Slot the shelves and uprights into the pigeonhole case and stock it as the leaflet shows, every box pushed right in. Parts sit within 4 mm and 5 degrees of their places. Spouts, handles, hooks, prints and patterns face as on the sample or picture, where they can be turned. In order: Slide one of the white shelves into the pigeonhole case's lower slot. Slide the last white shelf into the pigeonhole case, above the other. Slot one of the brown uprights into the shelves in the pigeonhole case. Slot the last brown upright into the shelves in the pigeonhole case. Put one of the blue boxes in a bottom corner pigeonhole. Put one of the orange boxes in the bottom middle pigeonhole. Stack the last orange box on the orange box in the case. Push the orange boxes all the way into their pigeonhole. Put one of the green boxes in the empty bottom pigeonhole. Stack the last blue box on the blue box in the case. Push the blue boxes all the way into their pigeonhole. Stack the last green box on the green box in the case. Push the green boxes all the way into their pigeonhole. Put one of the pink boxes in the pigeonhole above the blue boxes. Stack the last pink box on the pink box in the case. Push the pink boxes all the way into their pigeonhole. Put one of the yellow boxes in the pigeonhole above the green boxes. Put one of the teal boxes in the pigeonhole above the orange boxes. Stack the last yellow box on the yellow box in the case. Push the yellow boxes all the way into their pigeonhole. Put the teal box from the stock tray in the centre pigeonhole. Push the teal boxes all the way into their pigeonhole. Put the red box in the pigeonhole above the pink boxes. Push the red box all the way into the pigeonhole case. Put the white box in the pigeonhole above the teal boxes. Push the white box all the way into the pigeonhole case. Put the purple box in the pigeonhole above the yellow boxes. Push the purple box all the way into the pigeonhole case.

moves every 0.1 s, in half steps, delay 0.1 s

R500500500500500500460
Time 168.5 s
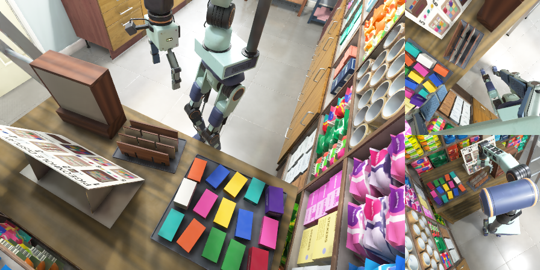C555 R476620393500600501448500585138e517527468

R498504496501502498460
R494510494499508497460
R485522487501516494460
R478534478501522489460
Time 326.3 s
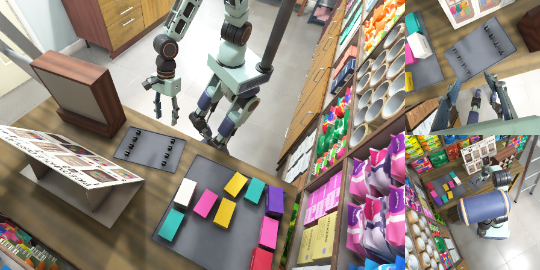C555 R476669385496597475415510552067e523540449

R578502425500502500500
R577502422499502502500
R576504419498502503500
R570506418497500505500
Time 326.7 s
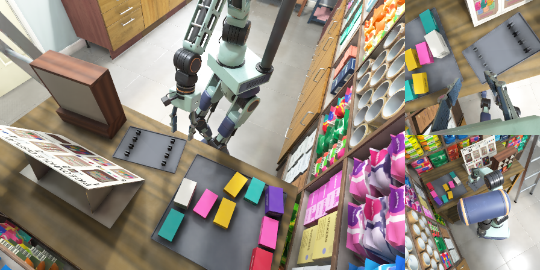C555 R493670368494597475416508553067e530541442

R569508415497500505500
R568512414497500505500
R565514410494500506500
R559516409493500508500
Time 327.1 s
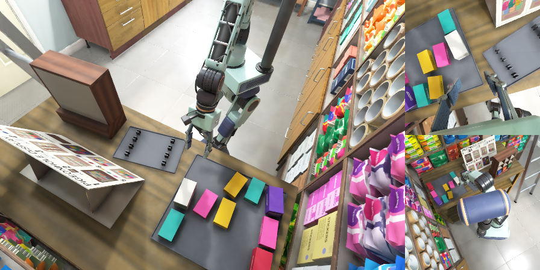C555 R508672350490596474415505553067e538546431

R557518408495500509500e558540443
R550522409494500510500
R542524414492500509500
R525524436493500508500
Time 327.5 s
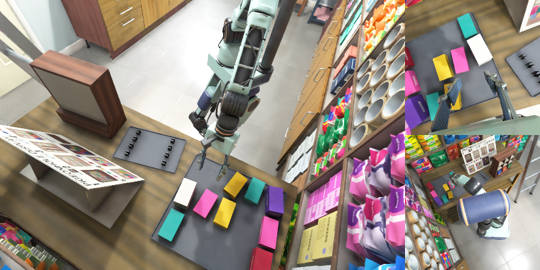C555 R519677330483594471415501553067e550555419

R510520462494498506500
R503512483496498502500
R500504496
hold
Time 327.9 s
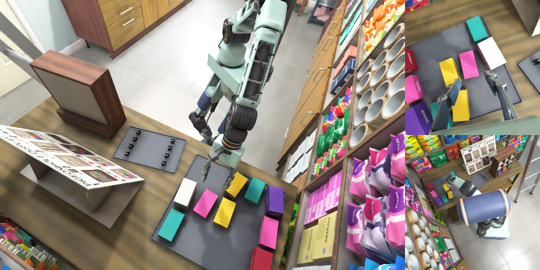C555 R522680322480593468415500553067e555561412

hold
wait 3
R500514496500500500496
R499530490
R496546484
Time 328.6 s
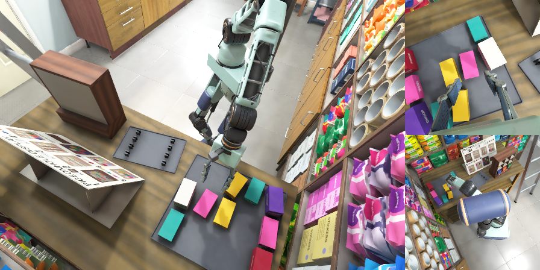C555 R522681322481593468415500552065e554562412

R493552480500502500500
R491554483
R493544484
R494528490
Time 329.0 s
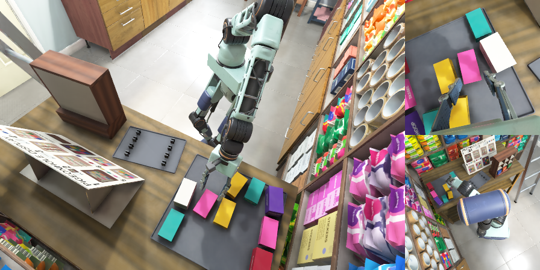C555 R520692318480593469415500553063e554569405

R496512495
hold
hold
R502500501500500500487
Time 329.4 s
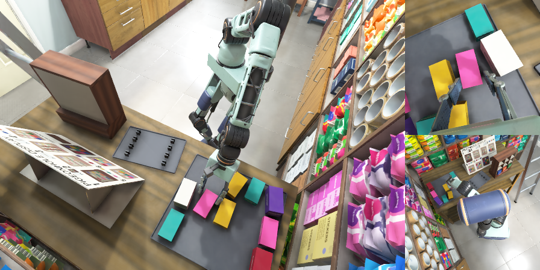C555 R519696317480593468415500553063e553572403

hold
R500500500
hold
hold
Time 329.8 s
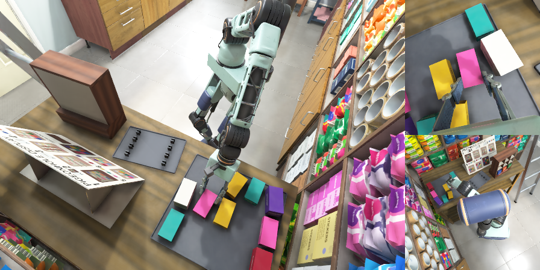C555 R520696317480593468415500553052e553572403

hold
R500484500
R499464502
R500434507500498500500
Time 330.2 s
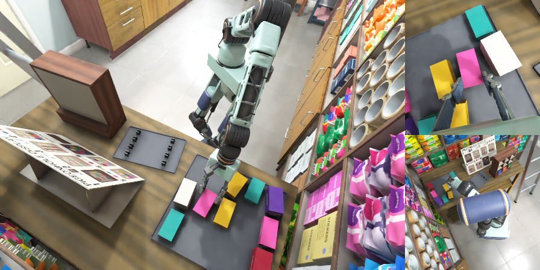C555 R520694317480593468415500553052e553572404

R499412518
R492412542500498500500
R486426568500496500500
R475448587
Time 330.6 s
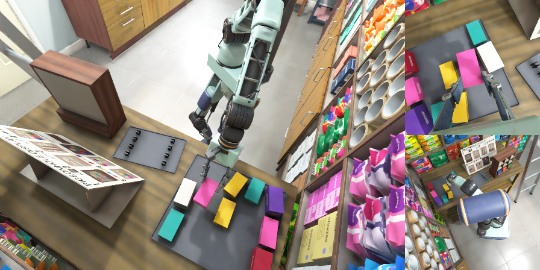C555 R519676324481593468414500552052e552561413

R468466597500498500500
R462482598502496501500
R457488600
R451492598503498499500
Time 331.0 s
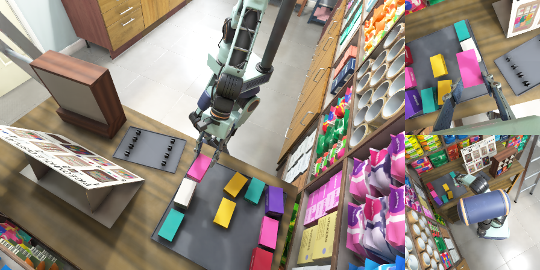C555 R512669344481593467413500549052e548547429

R449494597501498498500
R446496594500496500500
R443496592502496501500
R438496591
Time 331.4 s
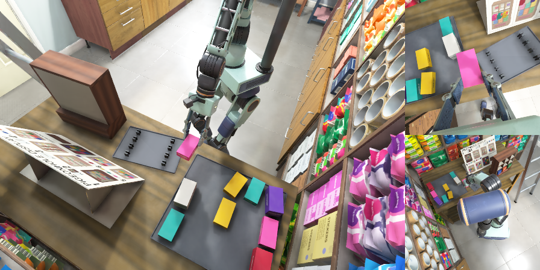C555 R501668365483592466412501547052e540540443

R437494590502498501500
R436494588502496501500
R434494587
R430496587501496498500
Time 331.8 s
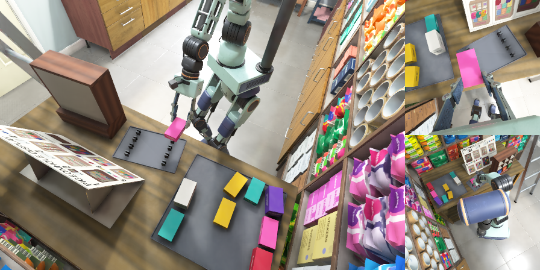C555 R487666385483593466411500545052e534536455

R429494584500496500500
R426494585502496501500
R426492582
R424490581502496501500
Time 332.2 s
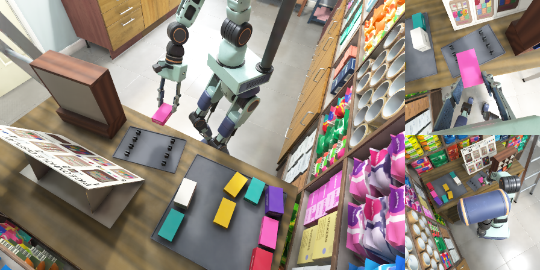C555 R472665403485593466410501543052e530535464

R423490578
R420490576502498501500
R418490575502496501500
R417488572
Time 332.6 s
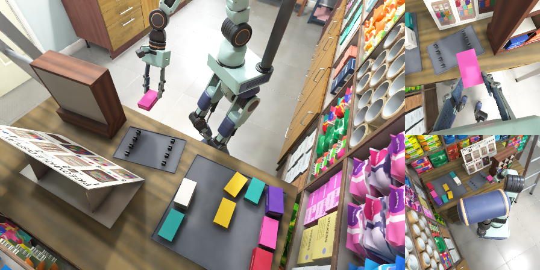C555 R455663420486593466409501541052e525536468

R415486569500498500500
R413486563500498500500
R409486558501498503500e450520499
R406484548501496503500
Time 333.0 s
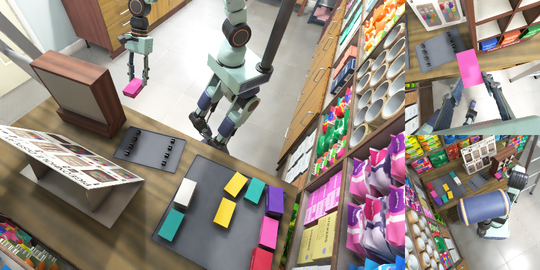C555 R437660434487593465408502538052e515538470

R410484532
R431488511
R459494491
R483496486
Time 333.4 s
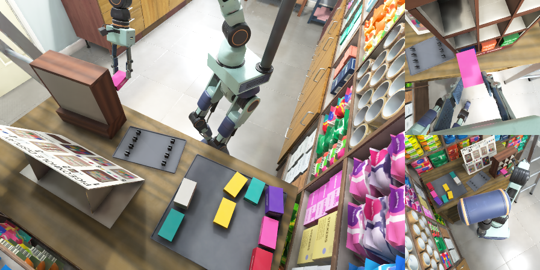C555 R420657440487593465407501537052e504544469

hold
hold
hold
R501500498500498500500
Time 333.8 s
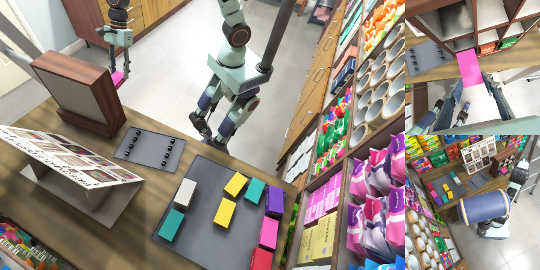C555 R419657439487593465407501537052e503545469

hold
hold
hold
R497502489
R492504474498502499500
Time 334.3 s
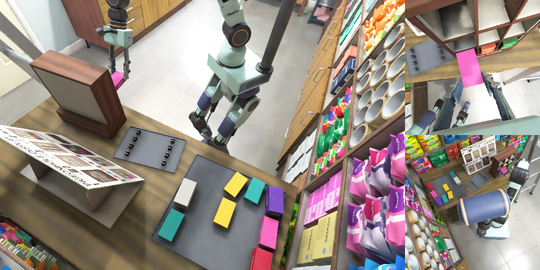C555 R419657438487593465407501536052e503545469

R484504456
R479502444
R477502439
R478502441500500500500
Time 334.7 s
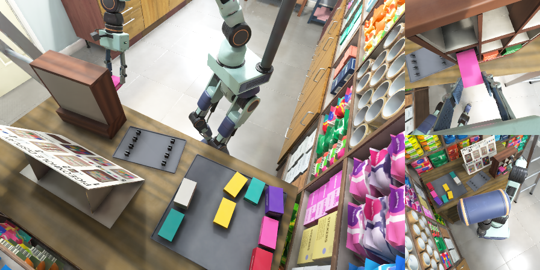C555 R416658430488593465407502537052e500547465

R483504453
R488506468
R495508485
R500508496
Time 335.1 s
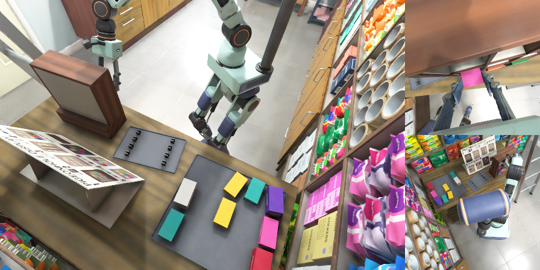C555 R412659420488593465407502537052e496550460

R500506500
hold
hold
R500502500500500500515
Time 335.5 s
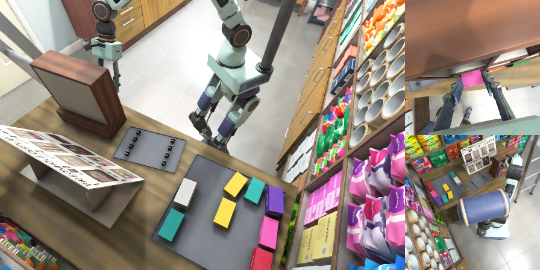C555 R412660419487593465407501537052e495551460

hold
hold
hold
hold
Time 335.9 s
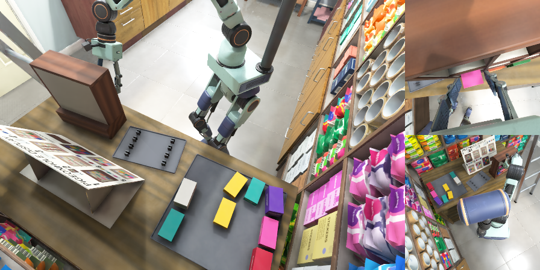C555 R412660419487593465407501537067e495551460

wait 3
R501484505
R507468511
R527452513
R550448510
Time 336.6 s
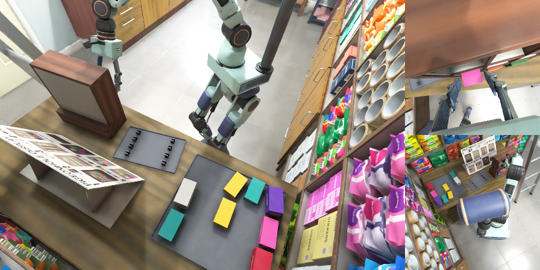C555 R412657420487593465407501537067e497549461

R576464493
R594488473499498497500
R602502459500498496500
R601506456
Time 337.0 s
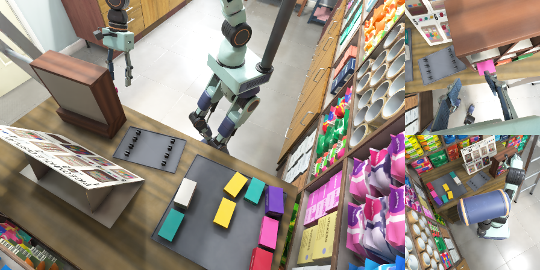C555 R428650419488593464407502536067e511541464

R601508456500498496500
R599510455501496494500
R597512452501496494500
R597512447501498494500
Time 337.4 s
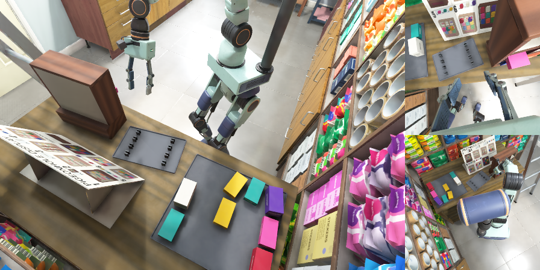C555 R449651409490593465406504535067e523537465

R597512447501498494500
R595512446501496494500
R595512444501496494500
R590514443
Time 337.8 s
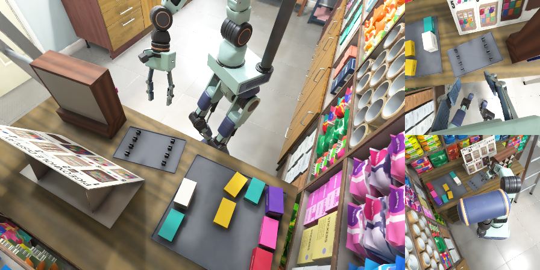C555 R470654397495594465406507534067e530535465

R591514442500498496500
R592514440
R590516439499498497500
R589516438499498497500
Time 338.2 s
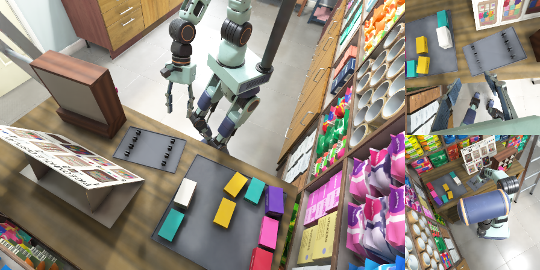C555 R490657385497594466406509533067e534535463

R587514437
R586514434498498499500
R586516434497498501500
R586518434496500502500e523510456
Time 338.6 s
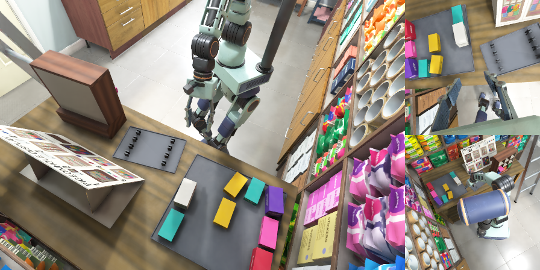C555 R509660371498594466406509531067e535536456

R584516430494500503500e531512451
R584516430494500503500
R582518429495502504500
R580518428495502504500
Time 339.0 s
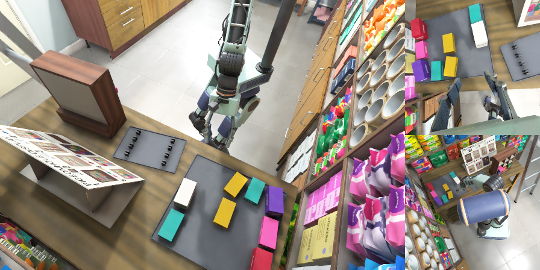C555 R527664356496593463405508531067e541539445

R580518428495500504500
R579518426495500504500
R578520425494502506500
R576520424494502506500
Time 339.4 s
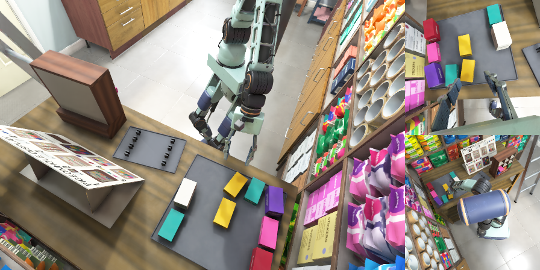C555 R545668340492592461405505532067e552545433

R575520421494502506500
R572522422494500506500
R571524421495500504500
R569524420495500504500
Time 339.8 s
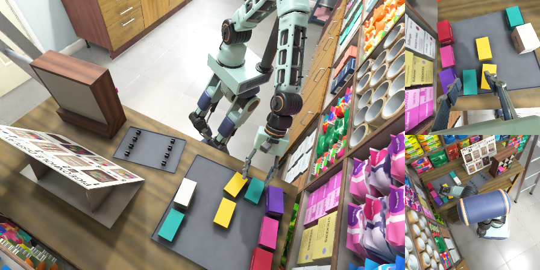C555 R561673323487590458405501533067e566555421

R565526419
R557528424495500501500
R538524441
R522518462
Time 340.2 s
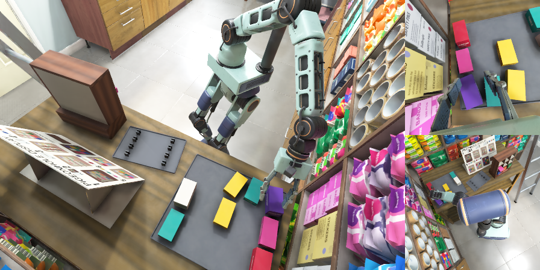C555 R575679306485589457406500533067e576570411

R507510483
R500504496
hold
hold
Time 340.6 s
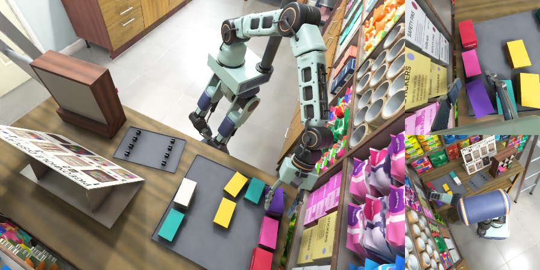C555 R577682300485588456406500533067e577575407

hold
hold
hold
R493506489505500499500
R487516479511500497500
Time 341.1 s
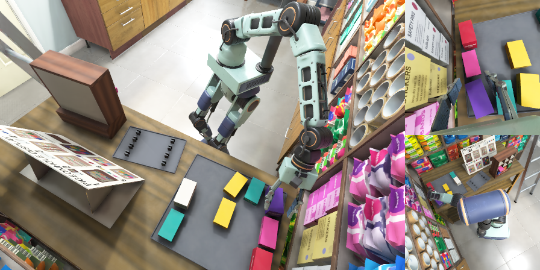C555 R577682300485588456406500533067e577575407

R484538475514500496500
R492552477512500495500
R496556479508498498500
R495548481
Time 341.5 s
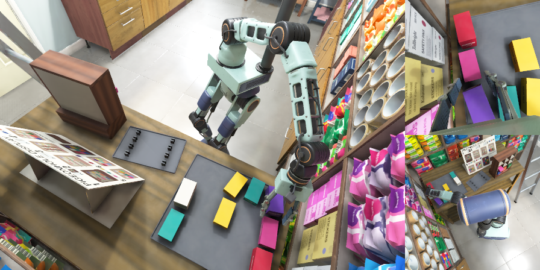C555 R575690295487593464406500533067e572585400

R495530488
R497512494
R499502497
hold
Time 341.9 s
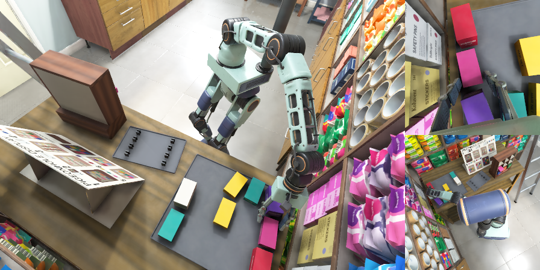C555 R574696293487593465405499532067e571592396

R500500500500500500483
hold
hold
hold
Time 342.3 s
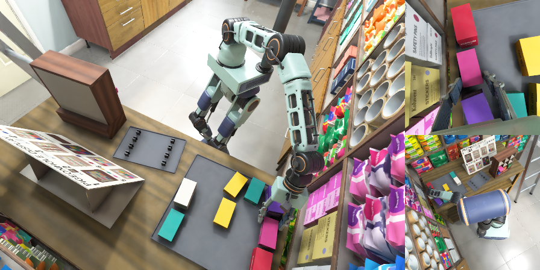C555 R574696293487593465405499532056e570592396

hold
hold
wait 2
R500484500
R499462502
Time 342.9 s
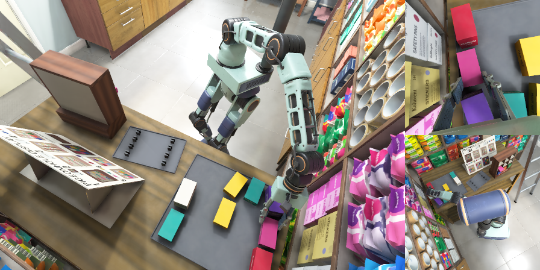C555 R574696293487593465405499532052e571592396

R492432507
R479414513500502500500
R454416529
R432436546
